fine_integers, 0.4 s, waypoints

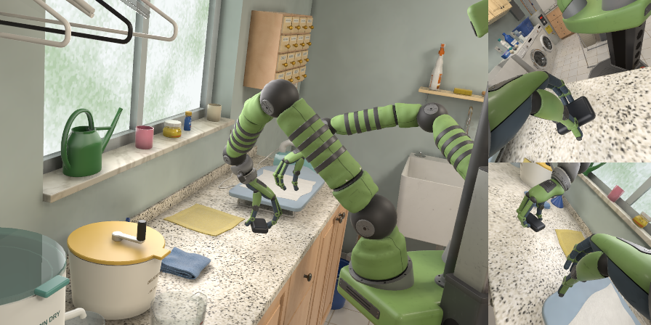R 658 143 152, 1 3 -100, 9 99 3, 36, tips 15 15 147, 23 67 143, 6 67 144. L 503 340 85, 1 2 -100, 33 94 2, 57, tips 14 -5 146, 23 -77 144, 6 -78 144. Camera -1034 1167 792, 86 -42 -28, -41 -91 11
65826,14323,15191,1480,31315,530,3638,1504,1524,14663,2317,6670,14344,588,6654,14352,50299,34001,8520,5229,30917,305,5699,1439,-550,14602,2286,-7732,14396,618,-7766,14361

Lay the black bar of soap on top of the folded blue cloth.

65839,14348,15186,1481,31311,529,3637,1516,1522,14667,2320,6663,14347,591,6624,14382,45688,48395,9925,9835,29784,189,4209,1544,-1867,14797,2203,-6723,14198,612,-7182,14235
